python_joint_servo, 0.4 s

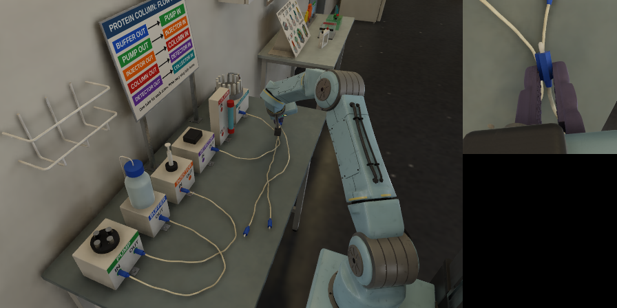R joints 61 53 19 75 -64 45 29, 465 -575 81, 4 -48 -87, -84 -50 23, 12. Torso joints 526. Base. Camera 192 492 821, 31 -70 -64, -92 -39 -2
arm.servo_j([1.058, 0.919, 0.325, 1.312, -1.112, 0.794, 0.513])
arm.gripper.move(0.012)
torso.move(0.526)
base.move(0.000, 0.000, 0.000)

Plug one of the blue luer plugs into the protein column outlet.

arm.servo_j([0.972, 0.869, 0.314, 1.440, -1.245, 0.646, 0.413])
arm.gripper.move(0.000)
base.move(0.000, 0.000, 0.001)
